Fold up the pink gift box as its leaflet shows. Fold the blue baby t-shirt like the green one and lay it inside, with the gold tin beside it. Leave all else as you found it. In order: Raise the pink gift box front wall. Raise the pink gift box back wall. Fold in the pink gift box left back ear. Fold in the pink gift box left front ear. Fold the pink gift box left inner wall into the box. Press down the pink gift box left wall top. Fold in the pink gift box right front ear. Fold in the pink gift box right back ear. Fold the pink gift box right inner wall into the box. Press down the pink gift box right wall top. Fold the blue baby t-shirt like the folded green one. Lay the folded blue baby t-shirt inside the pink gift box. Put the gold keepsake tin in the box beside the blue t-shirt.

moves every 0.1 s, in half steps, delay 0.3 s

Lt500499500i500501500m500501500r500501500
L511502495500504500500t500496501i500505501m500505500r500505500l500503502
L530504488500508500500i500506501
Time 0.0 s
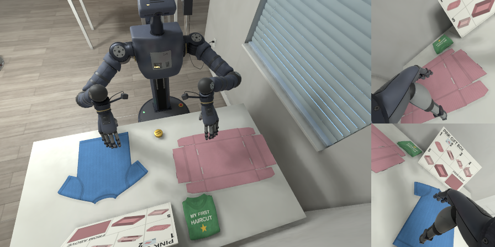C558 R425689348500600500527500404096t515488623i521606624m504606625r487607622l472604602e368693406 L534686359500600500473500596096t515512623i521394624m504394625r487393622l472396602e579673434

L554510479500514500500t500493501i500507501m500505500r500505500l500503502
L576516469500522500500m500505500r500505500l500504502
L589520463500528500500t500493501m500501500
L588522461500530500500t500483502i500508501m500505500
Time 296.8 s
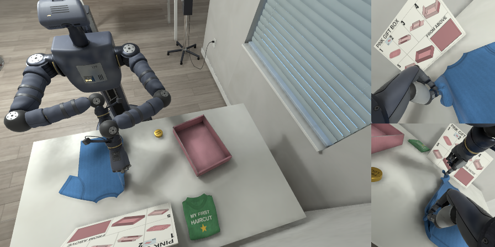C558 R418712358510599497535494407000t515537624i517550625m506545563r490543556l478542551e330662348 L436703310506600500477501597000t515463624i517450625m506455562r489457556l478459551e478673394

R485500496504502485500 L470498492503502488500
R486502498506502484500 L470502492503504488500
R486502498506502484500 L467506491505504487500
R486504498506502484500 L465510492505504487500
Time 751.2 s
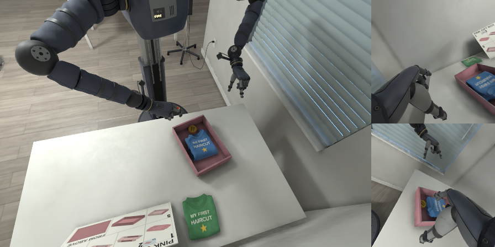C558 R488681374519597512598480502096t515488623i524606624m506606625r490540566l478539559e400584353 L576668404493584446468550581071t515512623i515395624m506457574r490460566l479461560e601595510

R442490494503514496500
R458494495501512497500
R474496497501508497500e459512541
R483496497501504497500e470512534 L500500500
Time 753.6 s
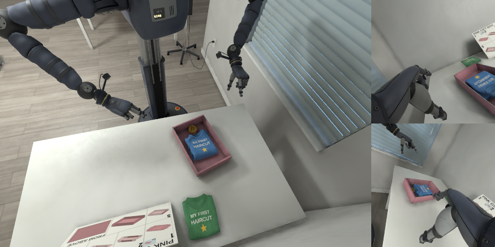C558 R446674369534594505589470466096t515488623i524606624m506606625r490540566l478539559e352588400 L575668406493584446468550581072t515512623i515395624m506457574r490460566l479461560e601595511

R497500499500502500500
hold
hold
hold
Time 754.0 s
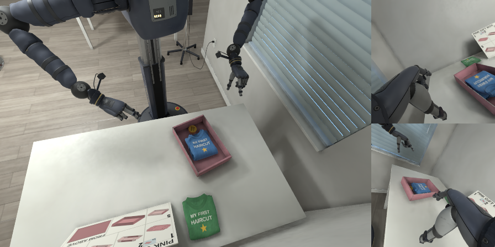C558 R440674368535594504587469463096t515488623i524606624m506606625r490540566l478539559e349589408 L575668407494584446468550581072t515512623i515395624m506457574r490460566l479461560e601595512

hold
hold
hold
hold
hold
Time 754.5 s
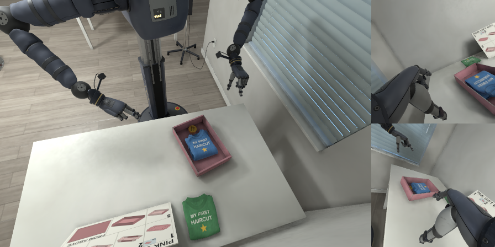C558 R440674368535594504587469462096t515488623i524606624m506606625r490540566l478539559e349589408 L575668407493584446468550581072t515512623i515395624m506457574r490460566l479461560e601595512

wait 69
Rt500501501
Rt507505502i500503499m500501500
Rt537526501i500512494m500509499r500499508l500500502
Rt558556487i502528483m499523495r498512538l500500516
Rt551581467i502532476m499534487r494557553l492526542
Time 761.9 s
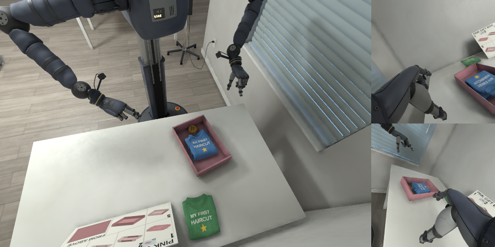C558 R440674368535594504587469462096t515488623i524606624m506606625r490540566l478539559e349589408 L575668407493584446468550581072t515512623i515395624m506457574r490460566l479461560e601595512

Rt512588453i502524481m498535480r493600525l483569534
Rt484565462i501512488m499519487r494591494l481578511
Rt477535478m499510491r498547482l486554489
Rm500506494r500511491l497524484
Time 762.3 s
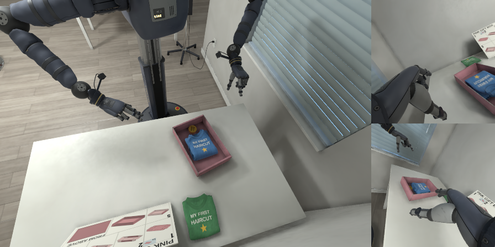C558 R440674368535594504587469462076t573538613i526630611m506629621r488552605l479540579e349589408 L575668407493584446468550581072t515512623i515395624m506457574r490460566l479461560e601595512

Rt494504499i500501498r500506494l500509492
Ri501504495l501505495
Rl500502498
Rt501500500l500501499
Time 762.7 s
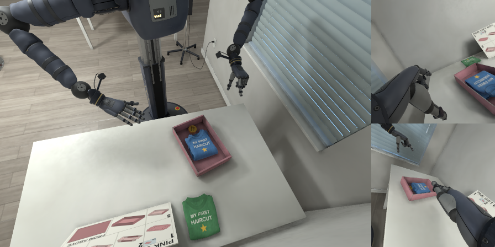C558 R440674368535594504587469462027t559602575i526639602m504649606r482640603l460615592e349589408 L575668407493584446468550581072t515512623i515395624m506457574r490460566l479461560e601595512

Rt500500499i500504495
hold
Rt500500499
Rt498501500
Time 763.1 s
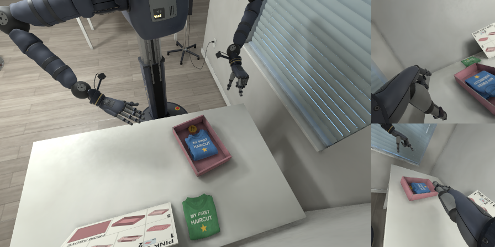C558 R440674368535594504587469462028t556604575i527640601m504653602r482645597l460623585e349589408 L575668407493584446468550581072t515512623i515395624m506457574r490460566l479461560e601595512

hold
hold
Rt501499500
Rt501500500
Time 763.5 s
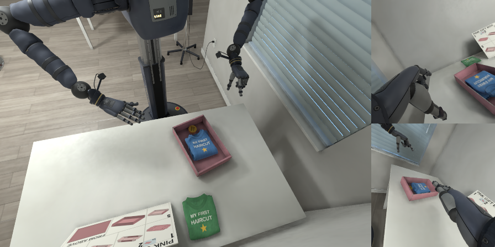C558 R440674368535594504587469462029t557603574i526641601m504653602r482645597l460623585e349589408 L575668407493584446468550581072t515512623i515395624m506457574r490460566l479461560e601595512

hold
hold
Rt499500500
hold
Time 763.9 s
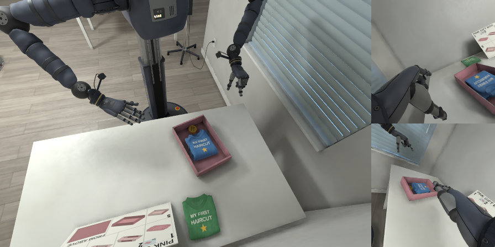C558 R440674368535594504587469462028t556604574i526641601m504653602r482645597l460623585e349589408 L575668407493584446468550581072t515512623i515395624m506457574r490460566l479461560e601595512

hold
hold
hold
hold
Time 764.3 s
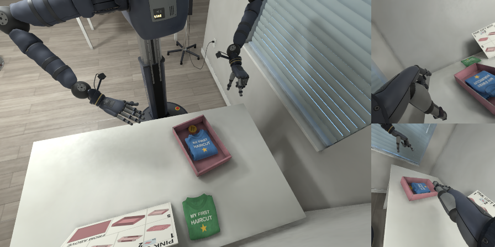C558 R440674368535594504587469462028t555604574i526641601m504653602r482645597l460623585e349589408 L575668407493584446468550581072t515512623i515395624m506457574r490460566l479461560e601595512

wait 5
Re499510512
Re498520523
Re498526529
Re500532533
Re500534538
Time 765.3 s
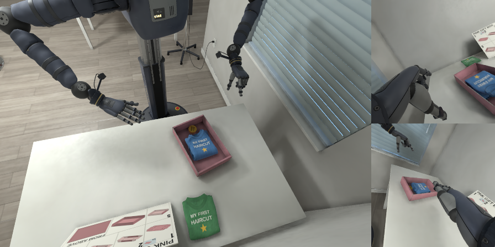C558 R440674368535594504587469462028t555604574i526641601m504653602r482645597l460623585e349590409 L575668407493584446468550581072t515512623i515395624m506457574r490460566l479461560e601595512

Re504542542
Re507546548
Re513554551
R503500501e518560553
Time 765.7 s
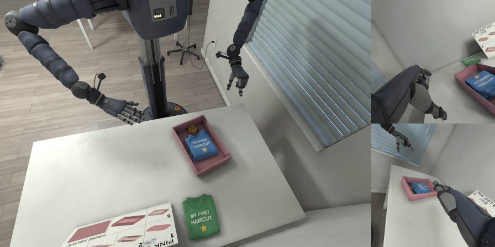C558 R440674368535594504587469462028t555604574i526641600m504653602r482645597l460623585e349596416 L575668407493584446468550581072t515512623i515395624m506457574r490460566l479461560e601595512

R517500499500502500500e520550533
R536500497501506502500e511524495
R559504494499510503500
R576506493499514503500
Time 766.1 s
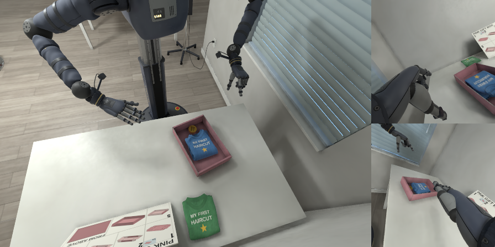C558 R441674368535594504587469462028t555604574i526641600m504654602r482645597l460623585e352607426 L575668407494584446468550581072t515512623i515395624m506457574r490460566l479461560e601595512

R588508494501516502500
R592510494499518503500
R594516494499520503500
R593520492499520503500
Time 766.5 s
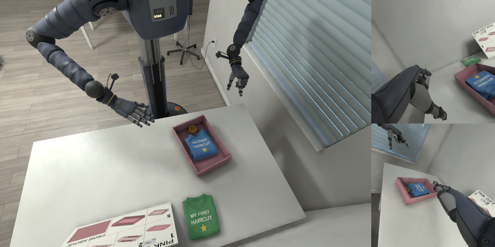C558 R454675367533594501585471455028t555604574i526641600m504654602r482645597l460623585e355612420 L575668407494584446468550581072t515512623i515395624m506457574r490460566l479461560e601595512

R591524491500520504500
R588528490498520505500
R583532490498518505500
R579534490499518503500
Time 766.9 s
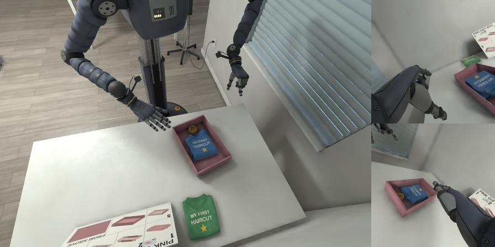C558 R474679365531595497578473444028t555604574i526641600m504654602r482645597l460623585e373636425 L575668407494584446468550581072t515512623i515395624m506457574r490460566l479461560e601595512

R575534491499520503500
R572536493500520504500e587526512
R571538491498518505500e569516492
R567542488497518504500e564512486
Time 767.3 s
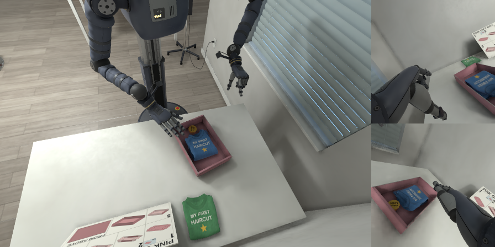C558 R492686362527596493570475433028t555604574i526641600m504654602r482645597l460623585e398651432 L575668407494584446468550581072t515512623i515395624m506457574r490460566l479461560e601595512

R566546489499518503500e565510487
R566548489500518504500e568508484
R565554487498518505500e567504478
R562566487498518505500e563500469
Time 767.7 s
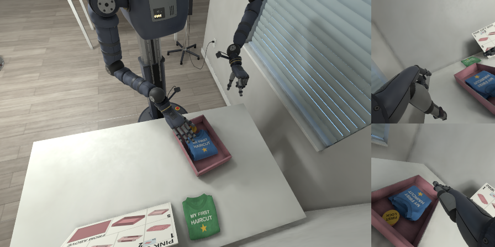C558 R507695360523597489561477424028t555604574i526641600m504654602r482645597l460623585e415656432 L575668407494584446468550581072t515512623i515395624m506457574r490460566l479461560e600595512

R549576491499516503500e551496467
R528580494499512503500e537496470
R510572498498508501500e520496473
R502554499500504500500e508498474
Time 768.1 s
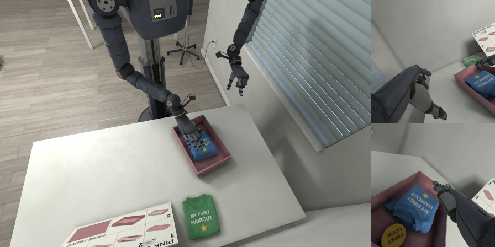C558 R521708357518597486551479417028t555604574i526641600m504654602r482645597l460623585e429657426 L575668407493584446468550581072t515512623i515395624m506457574r490460566l479461560e601595512

R498538501e501498479
R498528501
R498522501
R500518500
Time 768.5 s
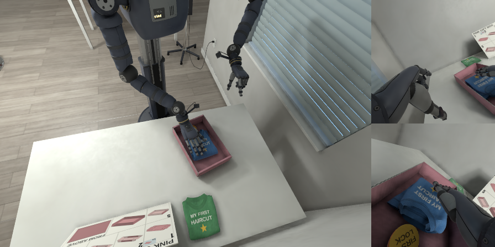C558 R523720356516598485547479414028t556604574i526641600m504654602r482645597l460623585e435656420 L575668407493584446468550581072t515512623i515395624m506457574r490460566l479461560e601595512

R500516500
R500512500
R500508500
R500504500i500500499
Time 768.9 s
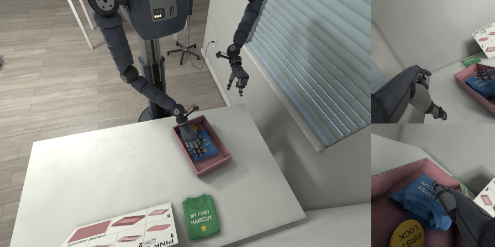C558 R523726356516598485547479414028t555604574i526641600m504654602r482645597l460623585e436656419 L575668407493584446468550581072t515512623i515395624m506457574r490460566l479461560e601595512

hold
hold
Ri501504495
hold
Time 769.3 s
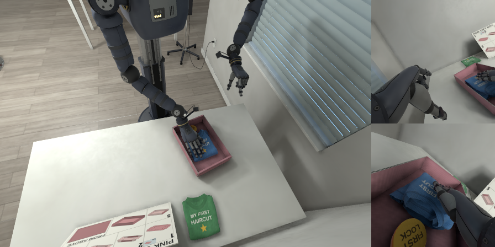C558 R523728356516598485547479414028t556604574i526641600m504654602r482645597l460623585e437656419 L575668407493584446468550581072t515512623i515395624m506457574r490460566l479461560e601595512

R500504500i501505494
Ri500503496
R500504500
Ri500500499
R500504500i500500499
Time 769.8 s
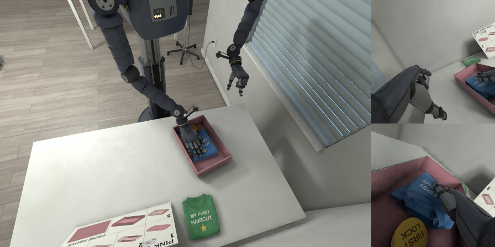C558 R523728357516598485547479414029t555604574i527642600m504654602r482645597l460623585e437656419 L575668407493584446468550581072t515512623i515395624m506457574r490460566l479461560e601595512

R499504498
R499504498i501505494
R500504500i501505492
R500504500i501505492
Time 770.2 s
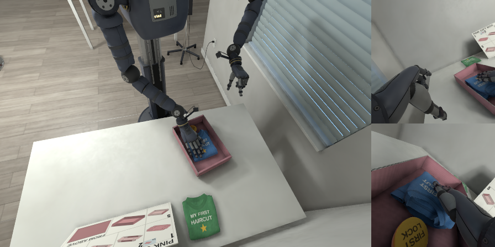C558 R523729356516598485547479414028t556604574i526640602m504654602r482645597l460623585e438655419 L575668407493584446468550581072t515512623i515395624m506457574r490460566l479461560e601595512

R500504500i501502495
R498504501
R498504501i500501498
Ri500500501m500499501
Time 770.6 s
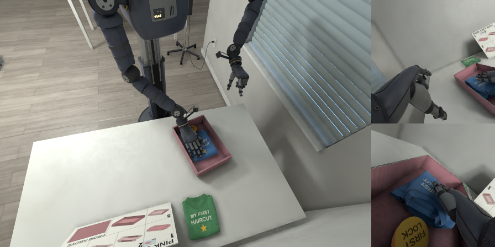C558 R523730356516598485547479414030t555604574i527643598m504654602r482645597l460623585e438655419 L575668407493584446468550581072t515512623i515395624m506457574r490460566l479461560e601595512

R500502500i499498503
Ri499498502
hold
Rr500499501
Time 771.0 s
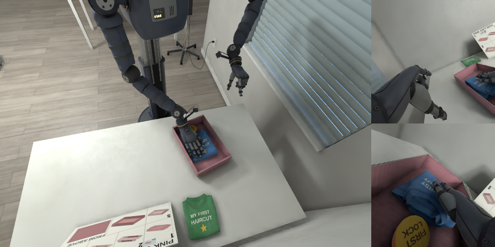C558 R523730356516598485547479414030t555604574i527645595m504654601r482645597l460623585e438655419 L575668407493584446468550581072t515512623i515395624m506457574r490460566l479461560e601595512

hold
R500496500
R500490500m500499501
R500482500
R500470500
R500462500
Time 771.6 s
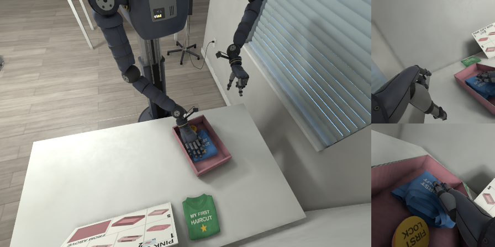C558 R523729356516598485547479414029t556604574i526643596m504654602r482645597l460623585e438655419 L575668407493584446468550581072t515512623i515395624m506457574r490460566l479461560e601595512

R500458500m500501499
R500460500
R500460500e482500491
R500460500r500501500e478498477
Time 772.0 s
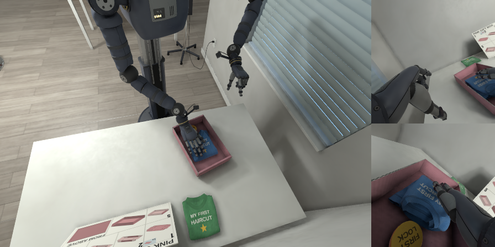C558 R523724357516598485547479414029t556604574i526643596m504653602r482644598l460623585e436656420 L575668407493584446468550581072t515512623i515395624m506457574r490460566l479461560e601595512

R499460498e479496474
R500460500e483496477
R500460500r500500499e483496473
R500466500r500501498e486496474
